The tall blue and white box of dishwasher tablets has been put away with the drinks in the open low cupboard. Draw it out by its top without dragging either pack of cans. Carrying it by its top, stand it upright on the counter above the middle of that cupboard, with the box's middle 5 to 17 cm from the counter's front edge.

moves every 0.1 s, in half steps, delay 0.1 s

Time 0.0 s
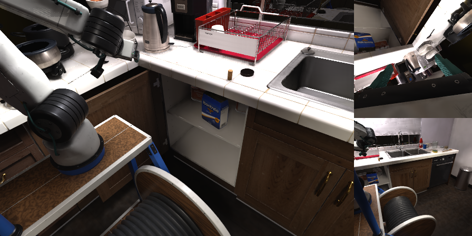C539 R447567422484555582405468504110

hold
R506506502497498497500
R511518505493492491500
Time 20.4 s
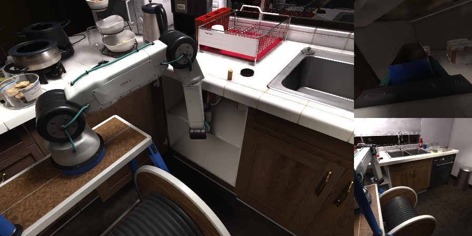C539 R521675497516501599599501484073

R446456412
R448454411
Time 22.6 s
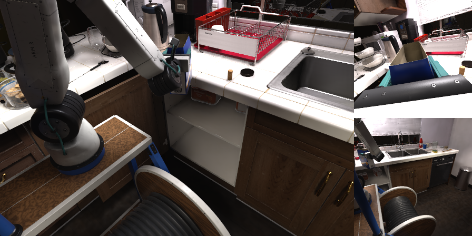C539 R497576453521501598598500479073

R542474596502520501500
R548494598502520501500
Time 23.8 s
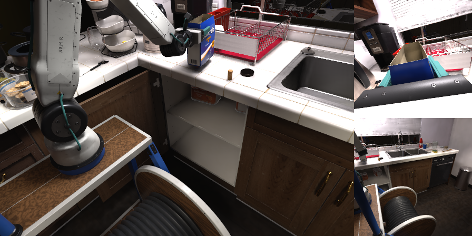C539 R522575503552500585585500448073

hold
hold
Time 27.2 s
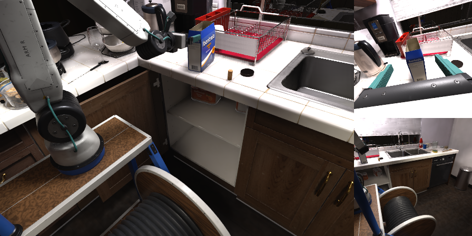C539 R504572474551517584586500448110

hold
hold
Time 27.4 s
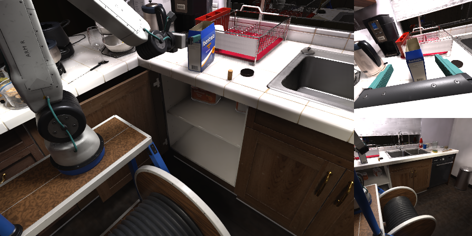C539 R504572474551517584586500448110

hold
hold
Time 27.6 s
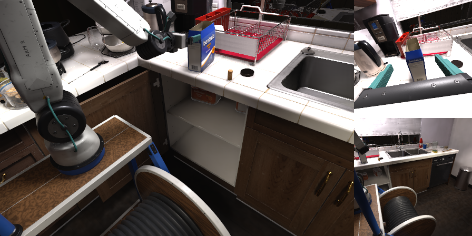C539 R504572474551517584586500448110

done
